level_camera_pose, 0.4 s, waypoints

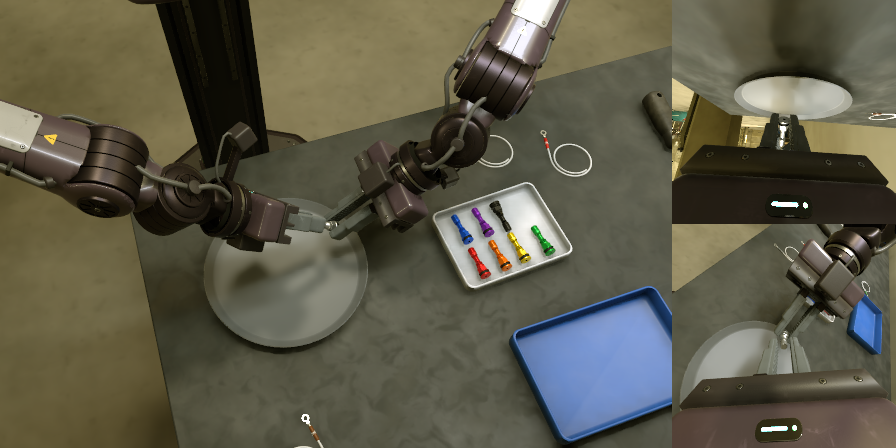R -28 726 404, 69 67 25, 68 -49 -55, 17. L 10 756 417, -72 65 -25, 32 0 -95, 15. Base. Camera 824, 1 88 48, 100 -1 0
R493681351569567525568451445017 L502689354428565475532500405015 B500500500

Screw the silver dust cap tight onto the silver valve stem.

R493681351570567525571441461000 L502689354428565475532500405000
